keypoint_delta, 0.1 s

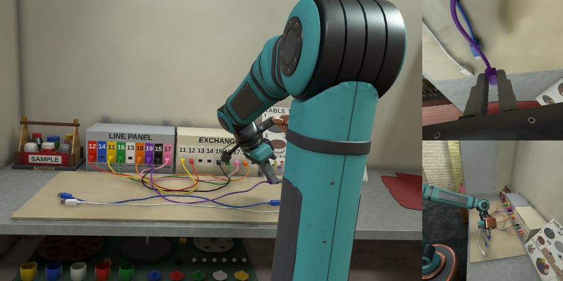R 197 295 1005, 55 82 19, -33 1 94, 14. Camera 381, 1 19 98, 100 -6 0

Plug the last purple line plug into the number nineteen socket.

R503494527486500544487499514
